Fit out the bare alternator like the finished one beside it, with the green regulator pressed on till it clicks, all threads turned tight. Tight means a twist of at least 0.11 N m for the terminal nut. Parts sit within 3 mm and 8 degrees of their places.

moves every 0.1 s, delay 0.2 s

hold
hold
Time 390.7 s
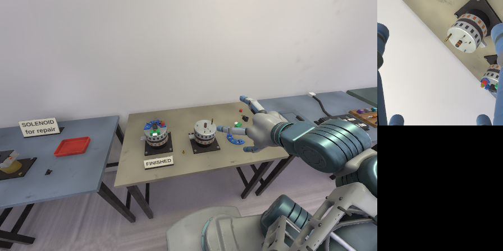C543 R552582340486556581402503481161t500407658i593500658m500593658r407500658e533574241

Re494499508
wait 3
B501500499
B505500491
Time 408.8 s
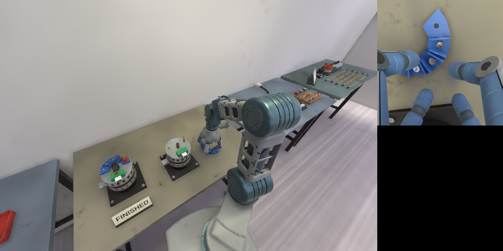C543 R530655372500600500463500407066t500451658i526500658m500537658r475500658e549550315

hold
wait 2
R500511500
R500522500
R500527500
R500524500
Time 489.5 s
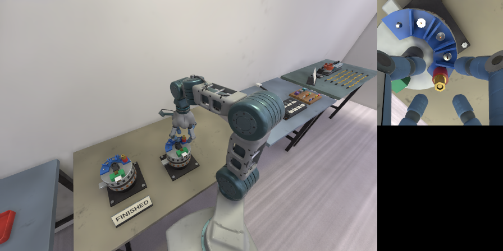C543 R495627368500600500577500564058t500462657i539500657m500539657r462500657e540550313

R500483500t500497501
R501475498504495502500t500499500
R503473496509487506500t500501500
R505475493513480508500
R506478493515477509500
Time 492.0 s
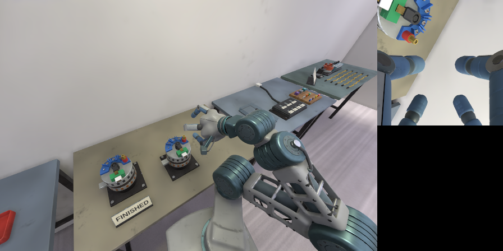C543 R508594353448557563491423563060t500460658i539500657m500539657r461500657e583592264

hold
hold
hold
hold
hold
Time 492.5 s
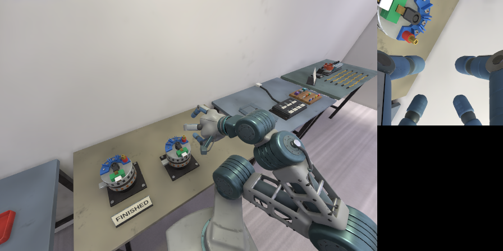C543 R508594353448557563491423563060t500460658i539500657m500539657r461500657e583592264

hold
hold
hold
hold
hold
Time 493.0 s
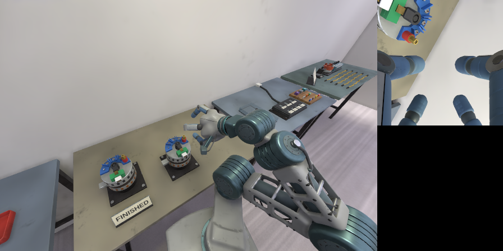C543 R508594353448557563491423563060t500460658i539500657m500539657r461500657e583592264

done
